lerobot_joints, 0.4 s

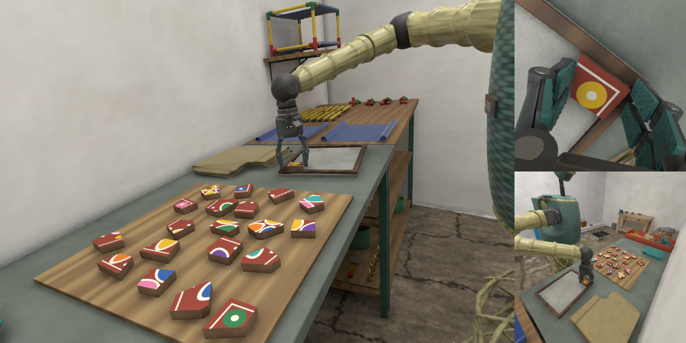R joints 102 66 65 116 88 76 -60, 638 -356 41, 0 0 -100, 94 34 0, 64. Torso joints 609. Base. Camera 328 579 344, 41 -86 -31, -91 -38 -13
{"j1.pos": 102.0, "j2.pos": 66.2, "j3.pos": 65.5, "j4.pos": 116.4, "j5.pos": 88.3, "j6.pos": 76.0, "j7.pos": -60.3, "grip.pos": 57, "t1.pos": 609.1, "forward.pos": 0.0, "left.pos": 0.0, "turn_left.pos": 0.0}

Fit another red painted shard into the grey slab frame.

{"j1.pos": 103.8, "j2.pos": 63.5, "j3.pos": 66.5, "j4.pos": 115.7, "j5.pos": 90.8, "j6.pos": 77.5, "j7.pos": -55.9, "grip.pos": 62, "t1.pos": 609.1, "forward.pos": 0.1, "left.pos": 0.0, "turn_left.pos": 0.0}
